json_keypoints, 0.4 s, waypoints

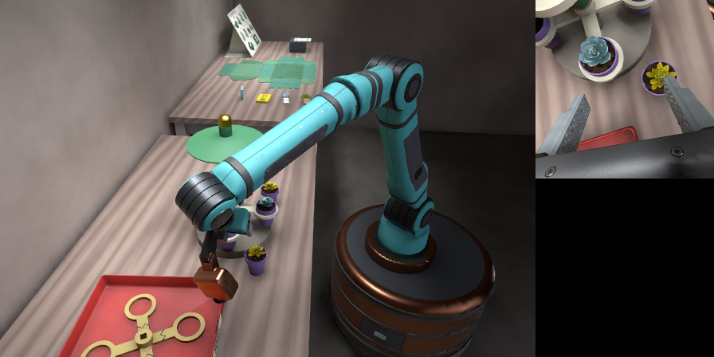R 725 257 167, -22 -54 -81, -92 39 -1, 77. Base. Camera 779 913 747, -18 -81 -56, -97 22 -1
{"arm": {"points": [751.8, 322.0, 264.2, 769.9, 238.1, 167.4, 680.7, 275.7, 166.5]}, "base": [0.0, 0.0, 0.000]}

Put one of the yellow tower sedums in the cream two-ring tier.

{"arm": {"points": [742.0, 319.4, 280.1, 745.3, 254.9, 168.0, 678.2, 324.8, 167.6]}}
